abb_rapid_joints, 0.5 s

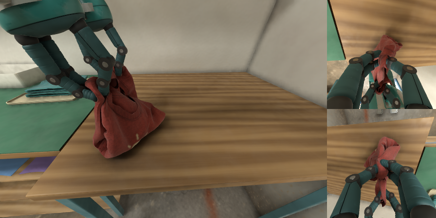R joints 104 8 -76 80 87 -98 -2, 377 120 169, 12 -20 -97, -6 98 -20, 0, tips 0 -11 145, 12 4 146, -12 6 148. L joints 83 54 -64 93 -83 85 -30, 483 130 171, -4 -20 -98, 8 -98 20, 0, tips 0 11 146, 12 -6 147, -12 -5 147. Torso joints 483. Base. Head 0 36. Camera 196 0 255, 81 0 -58, 0 -100 0
T_ROB_R: MoveAbsJ [104.3,7.5,-76.2,79.5,87.3,-98.2,-1.6], vmax, fine, tool0;
T_ROB_R: g_MoveTo 0.0;
T_ROB_R: Set_thumb [0.0,-10.5,145.0];
T_ROB_R: Set_index [11.5,4.2,145.9];
T_ROB_R: Set_middle [-11.5,5.6,147.5];
T_ROB_L: MoveAbsJ [82.9,54.1,-64.2,93.4,-83.0,84.6,-29.7], vmax, fine, tool0;
T_ROB_L: g_MoveTo 0.0;
T_ROB_L: Set_thumb [0.0,10.5,145.9];
T_ROB_L: Set_index [11.5,-6.4,147.0];
T_ROB_L: Set_middle [-11.5,-5.3,146.6];
Set_torso [483.1];
Set_base [0.0,0.0,0.0];
Set_head [0.0,35.6];

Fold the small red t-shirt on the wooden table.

T_ROB_R: MoveAbsJ [105.2,0.6,-77.4,70.5,86.5,-98.6,-3.9], vmax, fine, tool0;
T_ROB_R: Set_thumb [0.0,15.6,130.1];
T_ROB_R: Set_index [11.5,-15.1,135.5];
T_ROB_R: Set_middle [-11.5,-17.5,134.5];
T_ROB_L: MoveAbsJ [79.0,58.0,-63.1,94.8,-82.4,82.2,-33.5], vmax, fine, tool0;
T_ROB_L: Set_thumb [0.0,-18.6,128.5];
T_ROB_L: Set_index [11.5,17.3,134.4];
T_ROB_L: Set_middle [-11.5,15.9,135.4];
Set_base [-0.1,-0.1,0.0];
Set_head [0.1,35.6];
